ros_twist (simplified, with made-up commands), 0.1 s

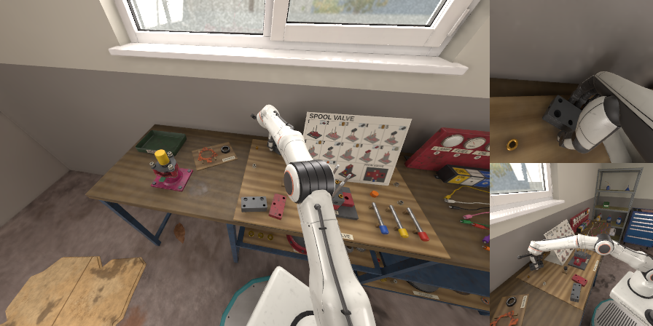R 736 483 40, 1 0 -100, 97 -24 1, 67, tips 21 23 176, 30 111 178, 6 111 178, -17 112 173, -39 114 155. Base. Camera 7 205 687, 56 39 -73, 58 -82 0

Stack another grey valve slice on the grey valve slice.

twist: {linear: {x: 0.000, y: 0.000, z: 0.000}, angular: {x: 0.00, y: 0.00, z: 0.00}}
gripper: {position: 0.058}
thumb: {thumb_x: 0.000, thumb_y: 0.011, thumb_z: 0.000}
index: {index_x: 0.000, index_y: -0.013, index_z: 0.000}
middle: {middle_x: 0.000, middle_y: -0.015, middle_z: 0.000}
ring: {ring_x: 0.000, ring_y: -0.013, ring_z: 0.000}
little: {little_x: 0.000, little_y: -0.012, little_z: 0.000}
cmd_vel: {linear: {x: 0.000, y: 0.000}, angular: {z: 0.00}}
